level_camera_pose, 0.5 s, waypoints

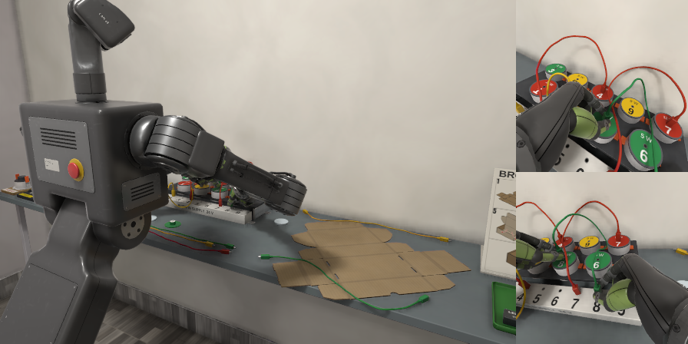R -97 478 1340, -54 71 44, 61 -2 79, 0, tips 15 36 124, 16 58 126, 7 45 63, -10 43 56, -22 42 51. L -161 438 1447, 69 69 21, 27 3 -96, 0, tips 16 -37 124, 17 -58 125, 6 -45 63, -10 -43 56, -22 -41 51. Base. Camera 1339, 0 26 97, 100 0 0
R476619585446571544561498579000t500500500i500500500m500500500r500500500l500500500 L460610612569569521527503404000t500500500i500500500m500500500r500500500l500500500 B500500500

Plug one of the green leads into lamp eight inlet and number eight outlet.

R476621585446572543559496581000t503527488i505474488l501499501 L460611612568570522524507403000t502475489i504525489m500500499
